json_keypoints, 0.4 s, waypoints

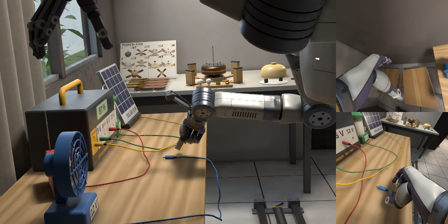R 172 -629 39, 36 -27 -89, -60 -80 -1, 13, tips 17 27 106, 17 67 108, 6 43 74, -10 40 66, -21 39 60. L 610 -122 437, 0 0 -100, -100 0 0, 96, tips 15 12 123, 21 -106 124, 4 -106 125, -13 -107 122, -28 -104 102. Base. Camera 815 651 502, -42 -88 -23, -89 45 -7
{"right": {"points": [128.4, -596.7, 145.9, 182.1, -615.4, 38.9, 161.9, -642.1, 38.6], "thumb": [17.4, 26.6, 106.3], "index": [17.3, 67.0, 108.1], "middle": [6.2, 43.2, 74.0], "ring": [-9.9, 40.5, 66.2], "little": [-21.2, 39.4, 59.5]}, "left": {"points": [610.2, -121.7, 557.3, 552.1, -121.8, 437.3, 668.1, -121.6, 437.3], "thumb": [15.0, 12.0, 123.1], "index": [21.1, -105.6, 124.2], "middle": [4.0, -106.2, 125.3], "ring": [-12.6, -106.9, 121.5], "little": [-28.2, -104.4, 102.2]}, "base": [0.0, 0.0, 0.000]}

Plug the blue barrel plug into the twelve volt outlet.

{"right": {"points": [136.3, -601.2, 137.7, 188.6, -621.6, 30.6, 171.1, -644.7, 30.4], "thumb": [17.4, 30.6, 105.3], "index": [18.3, 63.0, 106.1], "middle": [6.1, 43.2, 72.0], "ring": [-9.9, 40.5, 64.2], "little": [-21.5, 39.2, 58.5]}, "left": {"points": [610.3, -122.1, 557.2, 552.3, -122.2, 437.2, 668.3, -122.0, 437.2]}}
